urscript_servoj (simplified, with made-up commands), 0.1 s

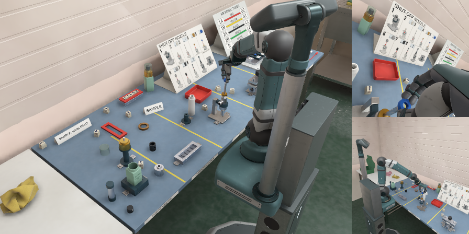R joints 43 -6 129 20 0, 387 -286 245, 0 0 -100, 73 -68 0, 16, tips 15 31 125, 24 62 125, 7 63 125. Torso joints 609. Base. Camera -285 953 1058, 50 -63 -60, -78 -62 0
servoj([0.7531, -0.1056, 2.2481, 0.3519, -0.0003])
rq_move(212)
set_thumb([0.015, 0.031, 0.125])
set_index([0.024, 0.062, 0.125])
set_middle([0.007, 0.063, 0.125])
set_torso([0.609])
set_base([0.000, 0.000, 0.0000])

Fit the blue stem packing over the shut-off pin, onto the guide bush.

servoj([0.7531, -0.0908, 2.2684, 0.3170, -0.0006])
rq_move(251)
set_thumb([0.016, 0.043, 0.122])
set_index([0.023, 0.056, 0.124])
set_middle([0.006, 0.058, 0.123])
set_base([0.000, 0.000, 0.0004])
